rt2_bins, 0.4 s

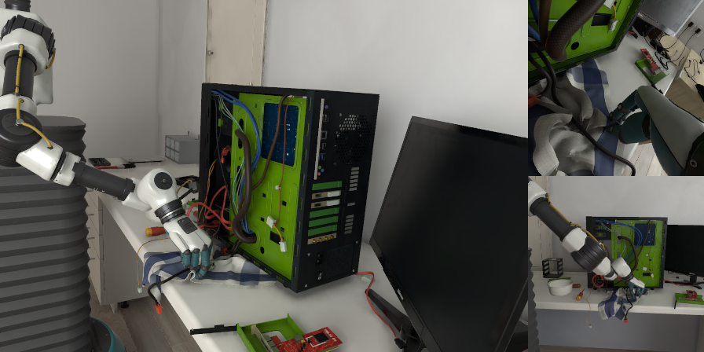R 323 -610 760, 11 4 -99, 39 -92 0, 0, tips 14 38 125, 24 49 125, 6 50 125, -10 42 56, -22 42 51. Camera -17 -1414 1188, 52 83 -21, 85 -52 6

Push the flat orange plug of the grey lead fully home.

0 125 110 130 135 116 136 255 128 128 128 128 128 128 128 128 128 128 130 127 128 128 128
